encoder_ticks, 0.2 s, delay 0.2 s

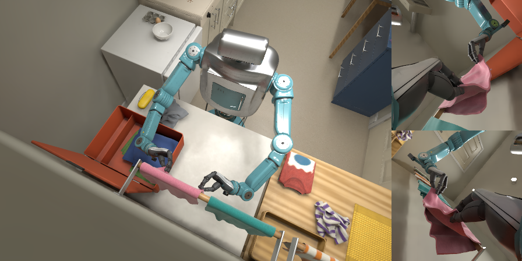R joints 68 17 -39 45 -17 64 -1, 699 -85 319, 77 57 29, -64 64 43, 0, tips 14 43 126, 20 56 126, 4 53 127. L joints 89 26 -99 47 -136 -68 156, 698 91 327, 77 -56 30, 63 65 -42, 0, tips 15 -37 124, 22 -48 125, 5 -45 125. Torso joints 271. Base. Camera 863 126 1278, -38 -17 -91, -43 90 2
2824,2243,1602,2556,1850,2781,2039,0,14,43,126,20,56,126,4,53,127,3058,2343,921,2583,501,1269,3826,0,15,-37,124,22,-48,125,5,-45,125,271,0,0,2048

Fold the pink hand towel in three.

2748,2379,1582,2901,1876,2495,2234,0,19,78,109,20,33,115,5,41,120,3101,2505,943,2917,595,1497,3821,0,19,-65,111,18,-28,114,5,-36,119,271,0,0,2048
